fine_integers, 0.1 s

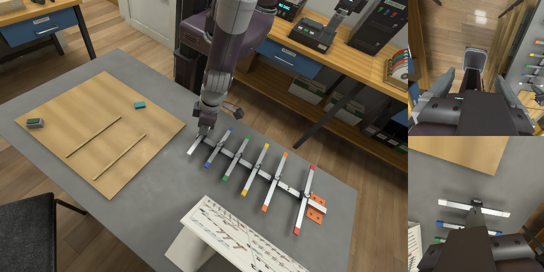R 175 -426 63, 0 0 -100, -45 89 0, 2. L 349 25 322, 0 0 -100, 0 -100 0, 94. Base. Camera 323 -799 593, -20 54 -81, 82 55 16
17549,-42645,6316,7298,-30531,71,243,34891,2546,32186,-31403,-3,-17,9400,0,0,0

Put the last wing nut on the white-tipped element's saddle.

17651,-42692,6330,106,-31491,109,50,34913,2492,32150,-31397,-3,-16,9400,12,3,1
